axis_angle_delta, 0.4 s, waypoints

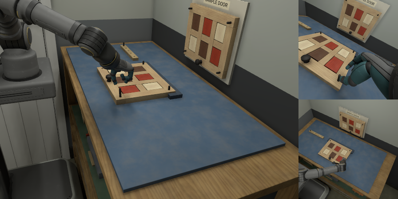R 385 -317 98, 0 36 -93, 100 0 0, 15, tips 13 20 104, 13 58 105, 5 37 63. Base. Camera 147 -1075 482, 36 79 -49, 92 -39 6

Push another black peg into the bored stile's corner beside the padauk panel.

position: -0.1 0.5 0.0; rotation: -1.00 -0.02 0.00 14.3; gripper: 1.5; thumb: 0.0 0.0 0.0; index: 0.0 0.0 0.0; middle: 0.0 0.0 0.0
base: 0.0 0.0 0.0
